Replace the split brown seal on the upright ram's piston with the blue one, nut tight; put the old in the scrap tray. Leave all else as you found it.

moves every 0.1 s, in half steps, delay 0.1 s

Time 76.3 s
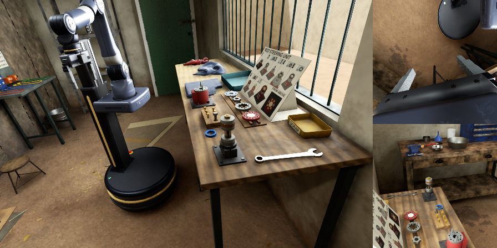C528 R382552465500600500529500596110e384474548

hold
B501498501
B504494503
B508487505
B512481508
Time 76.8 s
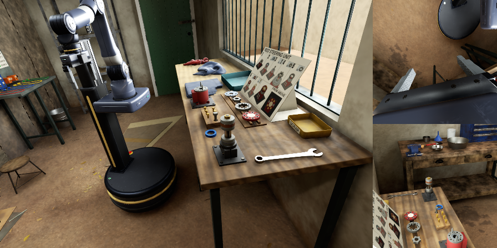C528 R383552464500600500528500596110e385474546

B516475511
B519469513
B522463516
B525459518
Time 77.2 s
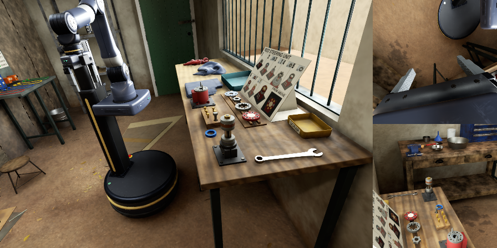C528 R392552448500600500524500597110e391474530

B529455519
B531451521
B533447523
B535445524
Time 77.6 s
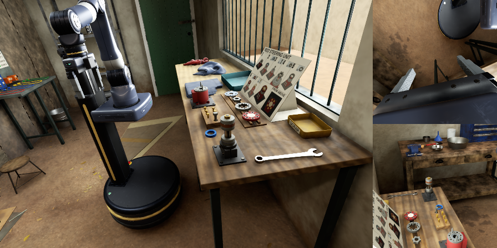C528 R405552428500600500519500598110e398474513

B537443525
B537441525
B537441526
R500500500 B538441526
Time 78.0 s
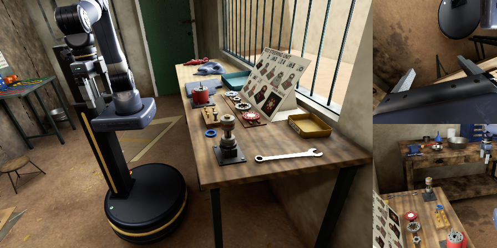C528 R424552402500600500511500599110e410474487

B539440526
B537441525
B535445524
B534447523
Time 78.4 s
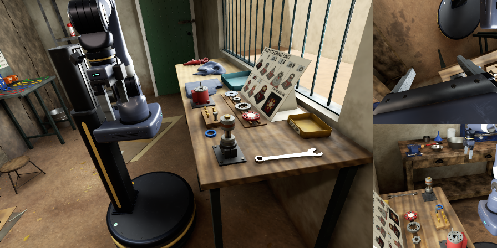C528 R449552375500600500503500600110e430474455

B532450522
B529453520
B526457518
B523463516
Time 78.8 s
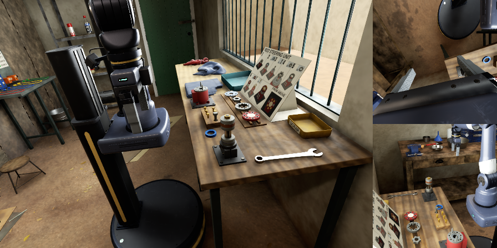C528 R468552356500600500496500600110e444474435

B521468514
B517473512
B512479509
B509485506
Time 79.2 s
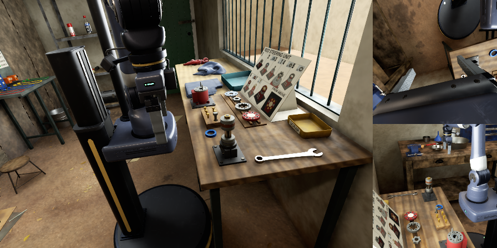C528 R479552347500600500493500600110e451474426

B505492504
hold
hold
hold
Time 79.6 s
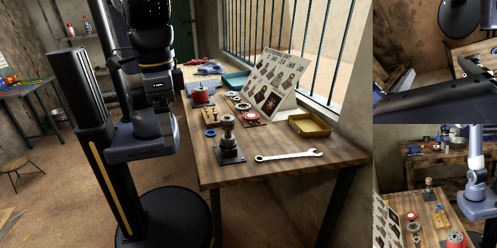C528 R482552345500600500492500600110e454474422

hold
R503500503500514500500
R505500507500530500460
R506498511500534500460
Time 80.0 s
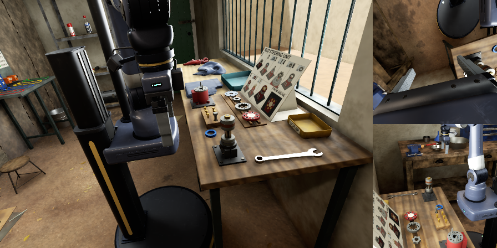C528 R482552345500600500499500600110e454474422

R511498515500534500460
R513500518500536500460
R516500521500536500460
R518498525500534500460
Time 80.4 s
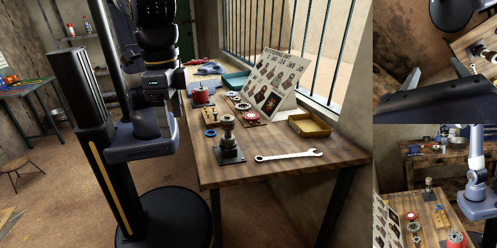C528 R484552348500600500526500596076e454474424

R522498529500534500463
R522500529500534500500
R522500529500534500500
R522500529501534499500
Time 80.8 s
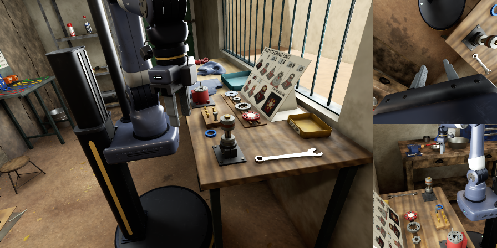C528 R489552354500600499551501586040e453473428

R522500529501534499500
R522500532500536500500
R521498530500534500500
R522500529500534500500
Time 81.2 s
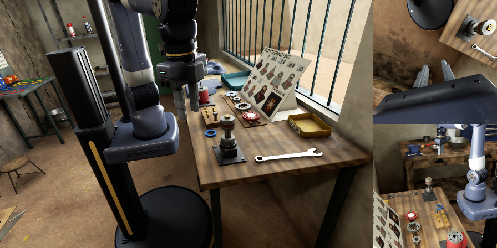C528 R494552361500600499572500570034e453473431

R522500529500534500500
R522500529500534500500
R522500529501534499500
R522502529501534499500
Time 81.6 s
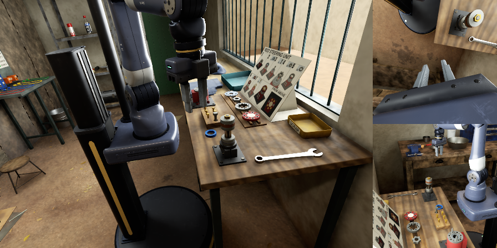C528 R499552367500600499587501549034e452472434

R522502529500534500500
R522502529500534500500
R522502529500536500500
R521502527500534500500
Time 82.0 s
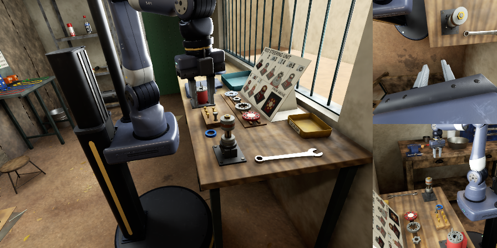C528 R504553374500600500597500524034e451472436

R522502529501534499500
R522504529501534499500
R521504527500534500500
R522504529500534500500
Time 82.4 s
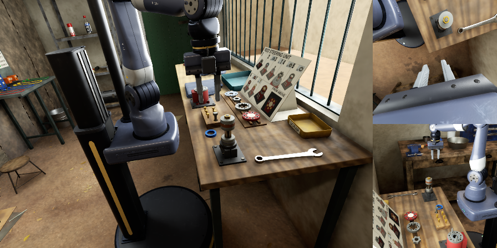C528 R509554380500600500600500498034e451472437

R522506529500534500500
R522506529500536500500
R520506529500534500500
R520508529501534499500
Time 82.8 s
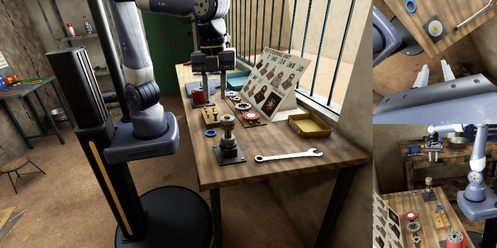C528 R514555387500600499596500471034e451472438

R521508527501534499500
R522510526500534500500
R521512527500534500500
R521512527500534500500
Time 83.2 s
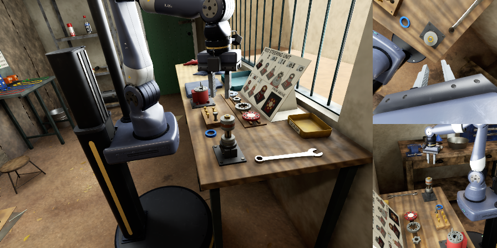C528 R518557393500600500585500448034e452472438

R519514526500534500500
R518518525500534500500
R517520523501534499500
R516522521501534499500
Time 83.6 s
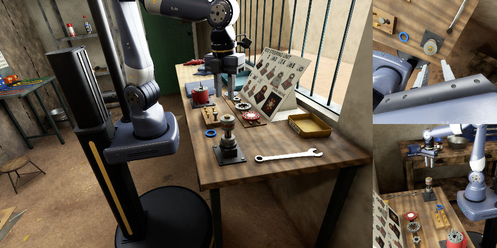C528 R523561399500600500566500425034e454472437

R516524518500536500500
R512524514500534500500
R507524510500534500500
R502522507500534500500
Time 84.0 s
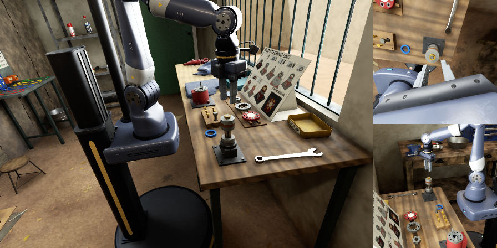C528 R525566402500600500547500412034e456472436

R502518504499534499500
R501512501499534499500
R500508500500532500500
R499502499500520500500
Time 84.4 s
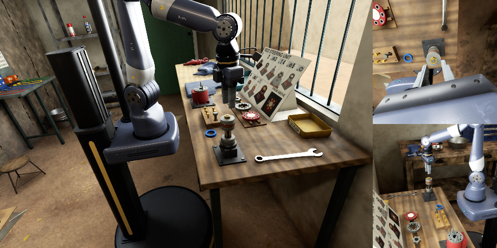C528 R526570403500600500522500403034e458473436

R499500499
hold
hold
R496516504500504500500
R493534507500510500500
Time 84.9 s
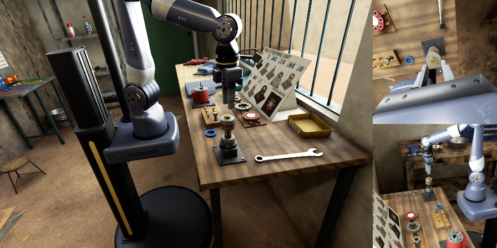C528 R526570403500600500516500401034e458473436

R495544506500512500500
R496542502501512499500
R497532500
R500520500500502500500
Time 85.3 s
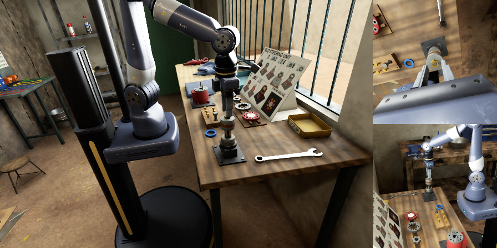C528 R525579404500600500508500400034e462473434

hold
R500502500
hold
R499500499500500500466
hold
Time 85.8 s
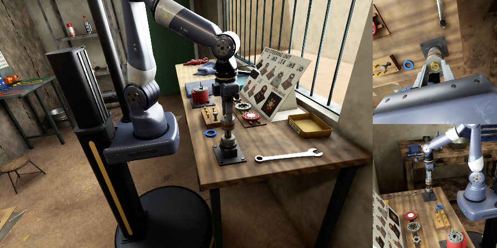C528 R525581404500600500507500400034e463474434

hold
hold
hold
hold
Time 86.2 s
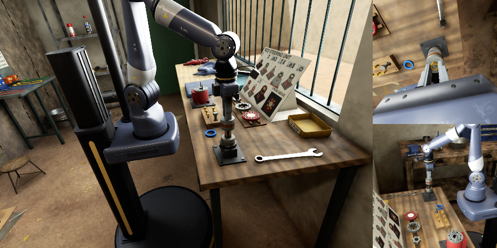C528 R525581404500600500507500400019e463474433

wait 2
R500498500500454500500
R500498500500408500500
R500498500500392500500
R500498500501392499500
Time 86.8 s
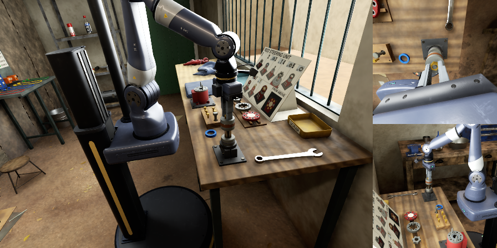C528 R525581404500600500550500413019e463474434

R500498500501392499500
R500498500500388500500
R500498500500390500500
R500498500500390500500
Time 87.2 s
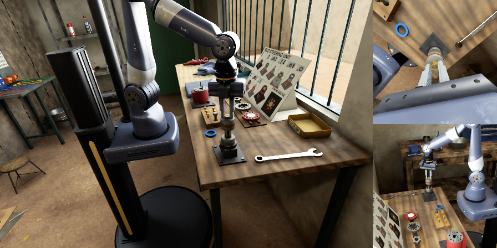C528 R525581404500600500595500469019e463474434

R499498501500390500500
R499498501500390500500
R499498501501388501500
R497498500501392501500
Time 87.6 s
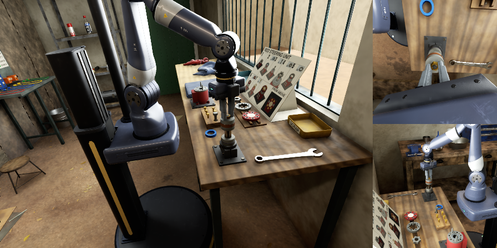C528 R525581404500600499586500550019e463473434

R497498500501392501500
R497498500500390500500
R497498500500390500500
R497498500501390501500
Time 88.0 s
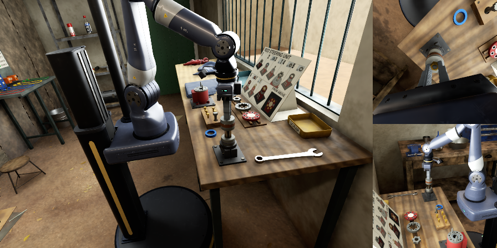C528 R525581404500600500511500599019e462473434

R497498500501390501500
R497498500500388500500
R499498499500390500500
R499498499500390500500
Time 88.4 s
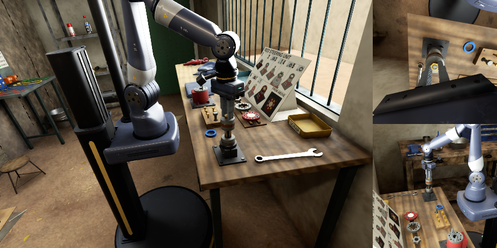C528 R525581404500600500441500581019e463473434

R499498499500390500500
R499498499500390500500
R499498499500392500500
R499498499500398500510
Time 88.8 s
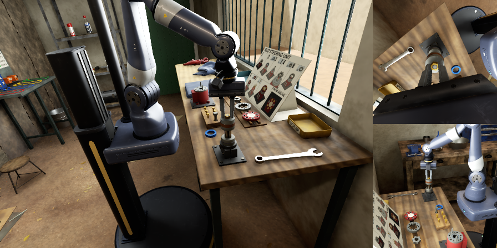C528 R525581404500600500401500511019e462473434

R499498499500436500500
hold
hold
R500500500500500500500
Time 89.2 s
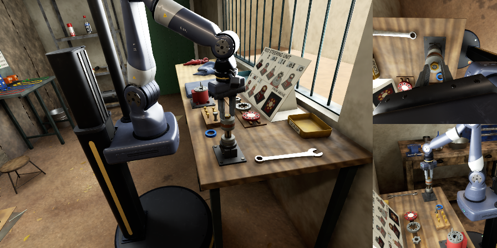C528 R525581404500600500407500463029e462473434

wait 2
R500500500500536500500
R500500500500572500500
R500500500500592500500
R499500499500604500500
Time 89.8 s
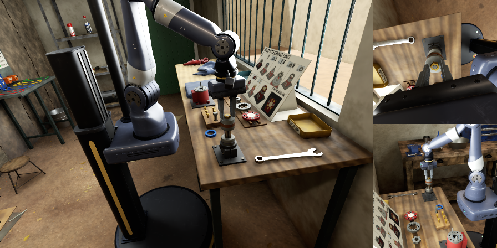C528 R525581404500600500401500488029e462473434

R499500499500610500500
R500500500500610500500
R500500500500610500500
R500498500500610500500
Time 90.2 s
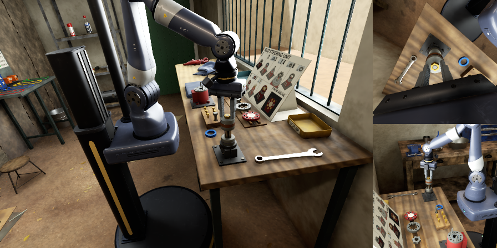C528 R525581404500600500423500564029e463473434

R499498501500610500500
R500500500500610500500
R499500499500610500500
R499500499500610500500
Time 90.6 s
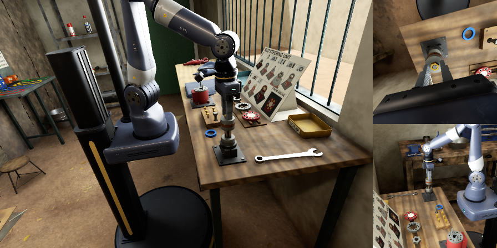C528 R525581404500600500496500600029e462473434

R500500500500608500500
R500500500500608500500
R500498500500610500500
R500498500500612500500
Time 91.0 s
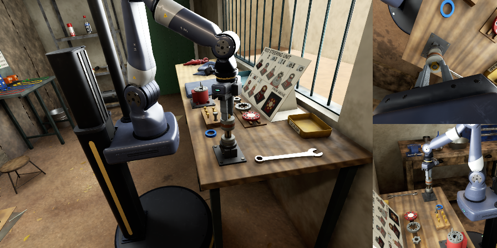C528 R525581404500600500571500570029e463474434

R500500500500612500500
R500500500500610500500
R499500499500608500500
R499500499500610500500
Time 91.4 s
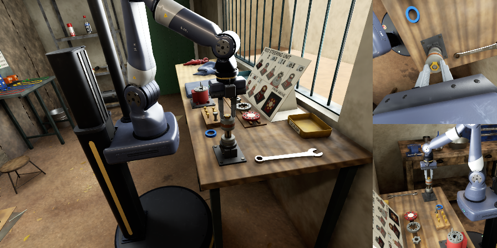C528 R525581404500600500600500494029e463474434

R499500501500608500500
R499500501500610500500
R500498500500610500500
R500498500500608500500
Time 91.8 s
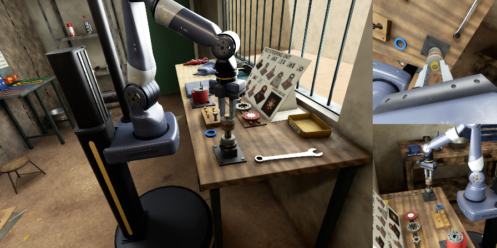C528 R525581404500600500553500415029e463474434

R500500500499598501500
R500500500499582501500
R500500500499548499500
R499500499499518499500
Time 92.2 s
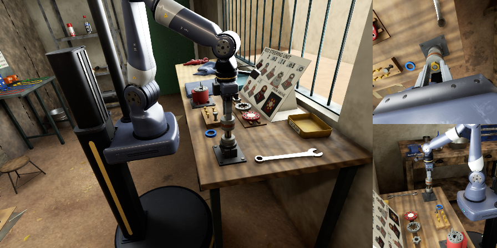C528 R525581404499600500494500400029e463474434

hold
R500500500500500500472
hold
hold
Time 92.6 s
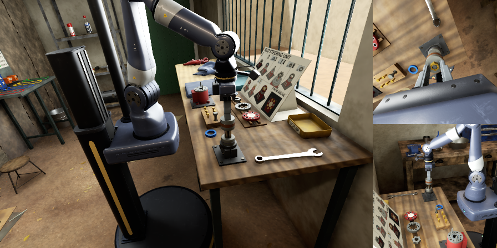C528 R525581404500600500486500401028e463473434

hold
hold
hold
R500498500501464501500
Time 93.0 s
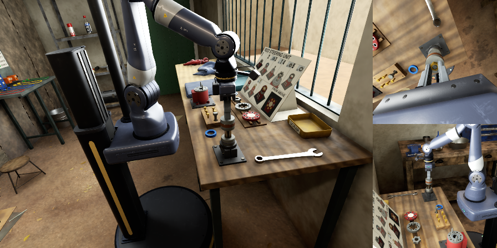C528 R525581404500600500486500401019e463473434

R500498500501428501500
R500498500500406500500
R500498500501396499500
R500498500501392499500
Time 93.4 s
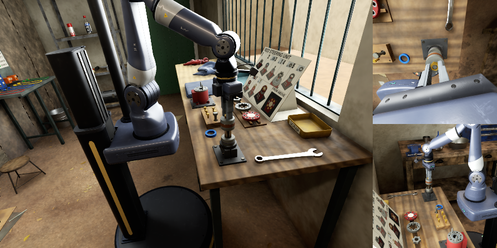C528 R525581404500600500540500409019e463474434

R500498500500390500500
R500498500500388500500
R500498500501388499500
R500498500501390499500
